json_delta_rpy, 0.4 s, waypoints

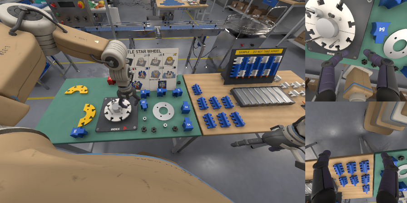R 294 -347 171, 0 0 -100, -18 98 0, 126, tips 0 -74 146, 0 74 147. L 359 239 126, 0 1 -100, 58 -82 -1, 36, tips 0 27 146, 0 -26 147. Base. Head 17 54. Camera 87 20 619, 55 17 -82, 30 -96 0

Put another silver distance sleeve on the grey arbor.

{"right": {"position": {"x": -0.1, "y": -0.2, "z": 0.3}, "index": {"index_x": 0.0, "index_y": -0.1, "index_z": 0.0}}, "left": {"position": {"x": -12.1, "y": -86.7, "z": -59.7}, "rotation": {"roll": -0.7, "pitch": -0.5, "yaw": -14.8}, "thumb": {"thumb_x": 0.0, "thumb_y": 0.1, "thumb_z": 0.0}, "index": {"index_x": 0.0, "index_y": 0.6, "index_z": -0.5}}, "base": {"forward": 0.1, "left": -0.2, "turn_left": 0.0}}
